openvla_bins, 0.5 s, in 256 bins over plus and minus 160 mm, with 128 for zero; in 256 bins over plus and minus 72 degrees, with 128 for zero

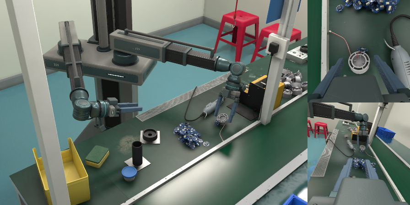R -69 19 1456, 86 -4 50, 48 38 -79, 30. L 329 69 1668, -25 95 20, -66 -32 68, 74. Camera 1027, 1 -83 -56

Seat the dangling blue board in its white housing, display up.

128 128 128 128 128 128 95 127 128 128 128 128 128 130
